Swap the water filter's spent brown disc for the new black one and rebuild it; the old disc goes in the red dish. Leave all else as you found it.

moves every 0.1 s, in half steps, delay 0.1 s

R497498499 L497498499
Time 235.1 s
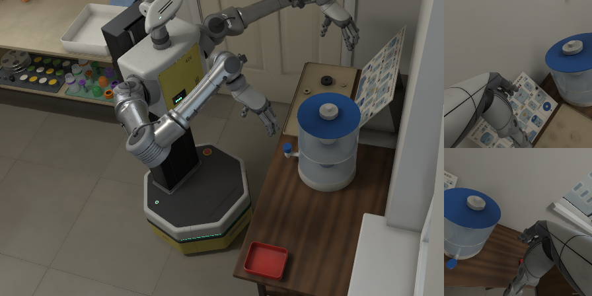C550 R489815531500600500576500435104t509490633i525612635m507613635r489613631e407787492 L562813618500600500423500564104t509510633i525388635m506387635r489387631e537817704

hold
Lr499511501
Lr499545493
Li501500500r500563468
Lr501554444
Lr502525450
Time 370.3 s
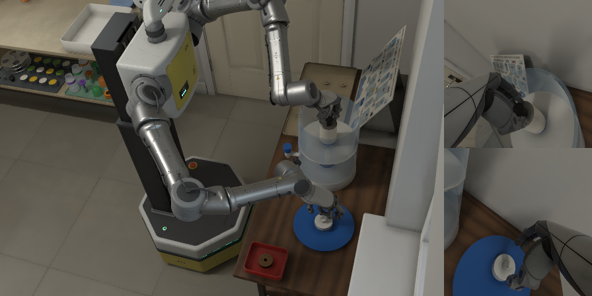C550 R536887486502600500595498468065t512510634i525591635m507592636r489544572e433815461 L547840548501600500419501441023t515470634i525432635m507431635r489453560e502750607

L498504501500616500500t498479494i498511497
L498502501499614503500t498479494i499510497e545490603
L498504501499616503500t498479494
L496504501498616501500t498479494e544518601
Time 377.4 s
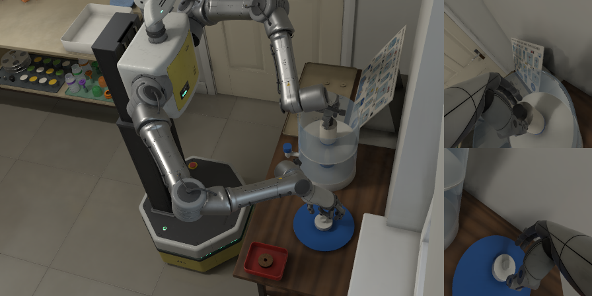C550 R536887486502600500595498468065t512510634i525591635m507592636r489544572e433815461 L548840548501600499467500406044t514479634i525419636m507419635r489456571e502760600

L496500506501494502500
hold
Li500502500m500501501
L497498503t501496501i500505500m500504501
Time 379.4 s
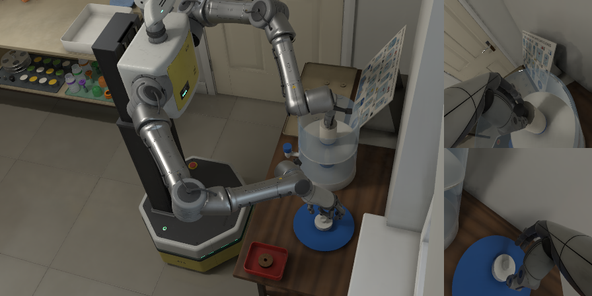C550 R536887486502600500595498468065t512510634i525591635m507592636r489544572e433814461 L547840548500600501459501409024t515472634i525432635m507431635r489456565e503756603

L499496504500616500500t501480495i499508498m500508497r500499497
L499496503500618500500t502478493i499509497m500509496r500499497e527454586
L499496503498618501500t502477493i499510497m499510496
L497496503498618501500t502477493r500499499e539484605
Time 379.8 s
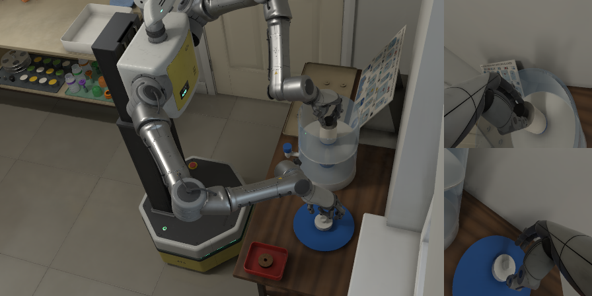C550 R536887486502600500595498468065t512510634i525591635m507592636r489544572e433814461 L547840548501600501405501468024t515471634i526432635m507431635r489455561e508746621

L497496503498618501500t501478494i498510497r500499499
L497496503499618503500t501478494m500510496e544514607
L497496503497616503500t501478494e539520597
L497498505497610503500t501478494
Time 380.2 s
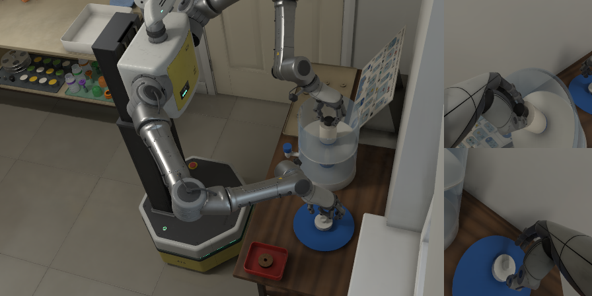C550 R536887486502600500595498468065t512510634i525591635m507592636r489544572e433814461 L547840548500600502413499549023t515471634i526432635m506431635r489454560e516746641

L497498505497604503500t501479494e502496531
L499498504497590503500t501479494
L501496502496568499500t501479493e495496491
L500496500497552499500t501479494
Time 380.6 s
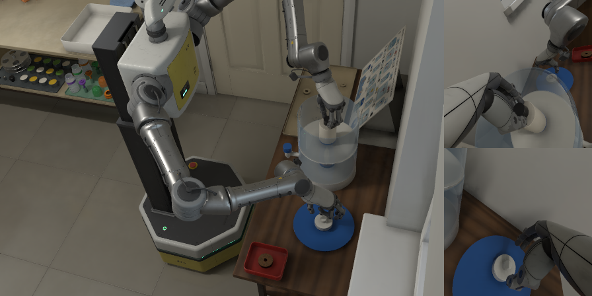C550 R536887486502600500595498468065t512510634i525591635m507592636r489544572e432815461 L546840548499600501464499593023t515471634i526431635m507431635r489454560e515744645

L499498503500548500500t501478493e562602553
L499496504501550502500t501478493
L502496506501562502500t501478493
L497496503500580500500t500479493
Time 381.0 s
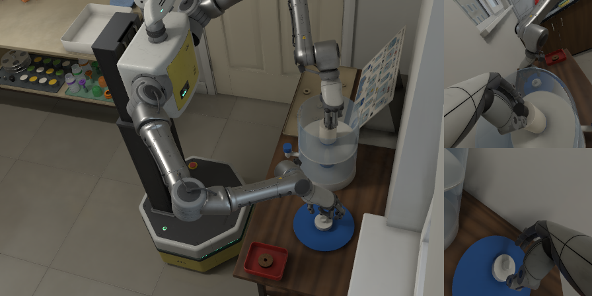C550 R536887486502600500595498468065t512510634i525591635m507592636r489544572e433814461 L547840548500600500499500600023t515471634i526431635m507431635r489454560e525764654

L497496503501596502500t500479493i498511496
L499496503501608502500t500479493e513600418
L499496503501616502500t500479494
L497496503501618502500t500479494e474548353
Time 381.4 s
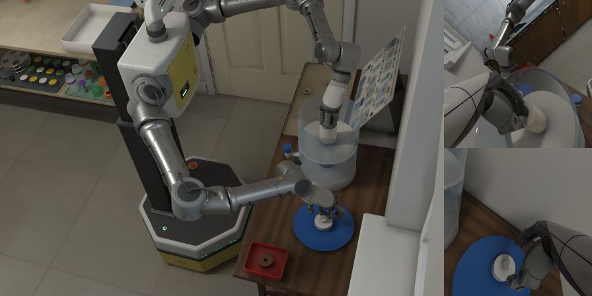C550 R536887486502600500595498468065t512510634i525591635m507592636r489544572e432814461 L547840548501600500555500583023t515471634i526431635m507431635r489454560e529780647

L495496504503602501500t500479494
L495496504503558501500t500480494
Lt500479494
Lt500479494
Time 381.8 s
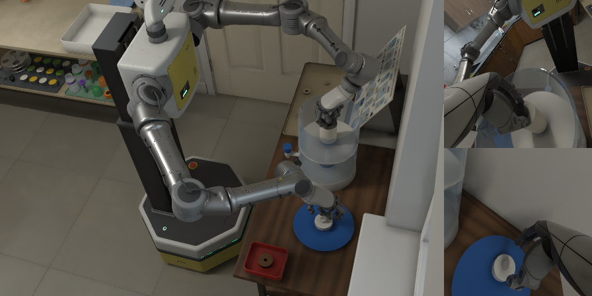C550 R536887485502600500595498468065t512510634i525591635m507592636r489544572e432814461 L547840548499600499595501530023t515471634i525431635m507431635r489454560e524787625

Lt500479494
Lt500479494
Lt500482495i499510497m500509497
Lt500492498i499504499m500504499
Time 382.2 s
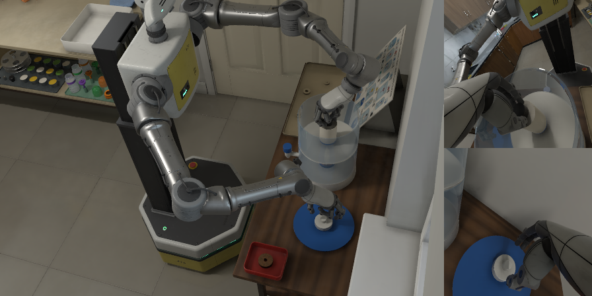C550 R536887486502600500595498468065t512510634i525591635m507592636r489544572e432814461 L547840548499600500595501531023t515471634i525431635m507431635r489454560e524787625

L499496503t500501500i500499500m500499500
hold
L497496503499498498500i500499500m500499500
Lt500501500
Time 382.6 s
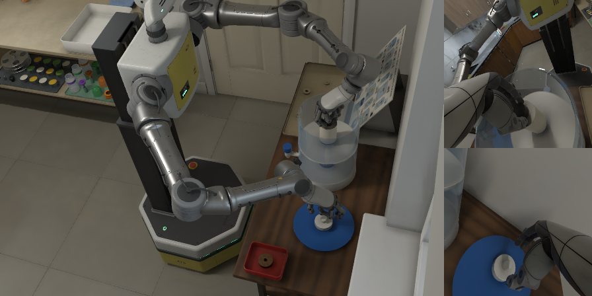C550 R536887486502600500595498468065t512510634i525591635m507592636r489544572e432814461 L547840548499600500595501531027t515473634i526429635m507430636r489454560e524787624

L497498503500492500500t500502500i500498500m500498500
L499498503500458500500t499505500i500494500m500492500r500501502
L499498503500416500500t499508500i500490500m500490500r500501506e527484599
L500496506500390500500t499505500i500493500r500501506
